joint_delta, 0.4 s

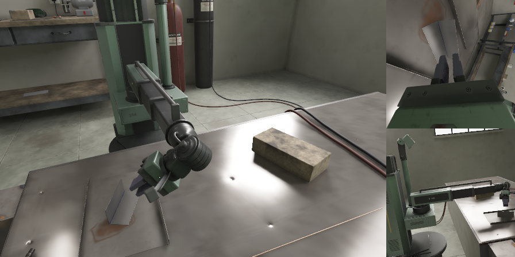R joints 1 164 164 -51 -111 16, 713 -139 542, -36 -72 -59, -26 -53 81, 13. Torso joints 179. Camera 1192 -172 960, -82 32 -48, 38 92 -3

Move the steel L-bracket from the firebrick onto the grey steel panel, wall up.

R501500500511504503500 T548
